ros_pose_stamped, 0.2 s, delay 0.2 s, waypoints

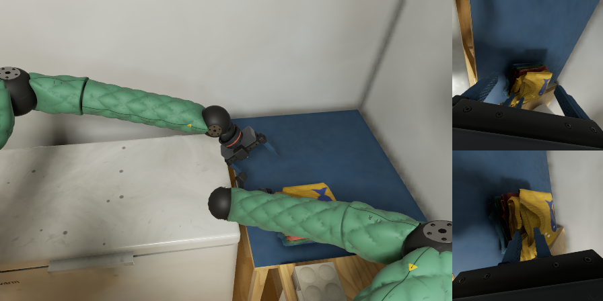R 799 -165 96, 62 -58 -52, 32 -42 85, 24. L 878 -56 161, 25 -61 -75, 46 -61 65, 110. Camera 207 -266 945, 62 30 -73, 46 -89 3
right_pose: {position: {x: 0.7993, y: -0.1654, z: 0.0956}, orientation: {x: 0.815, y: 0.310, z: 0.216, w: 0.439}}
right_gripper: {position: 0.0242}
left_pose: {position: {x: 0.8781, y: -0.0560, z: 0.1610}, orientation: {x: 0.897, y: 0.269, z: 0.037, w: 0.349}}
left_gripper: {position: 0.1100}

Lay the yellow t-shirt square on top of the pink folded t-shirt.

right_pose: {position: {x: 0.8083, y: -0.1794, z: 0.0876}, orientation: {x: 0.816, y: 0.310, z: 0.216, w: 0.439}}
left_pose: {position: {x: 0.8775, y: -0.0569, z: 0.1605}, orientation: {x: 0.897, y: 0.269, z: 0.036, w: 0.349}}
